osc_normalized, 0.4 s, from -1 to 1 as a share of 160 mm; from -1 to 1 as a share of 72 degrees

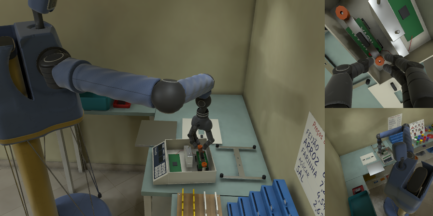R 684 -474 89, 1 0 -100, -44 90 0, 24, tips 0 -24 177, 15 23 178, -15 22 178. Base. Camera -79 -1553 1048, 39 78 -49, 89 -45 -1

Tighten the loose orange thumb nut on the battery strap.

[0.009, 0.011, -0.003, -0.003, 0.001, 0.584, 0.69, 0.000, 0.000, 0.000, 0.000, 0.000, 0.000, 0.000, 0.000, 0.000, 0.000, 0.000, 0.000]
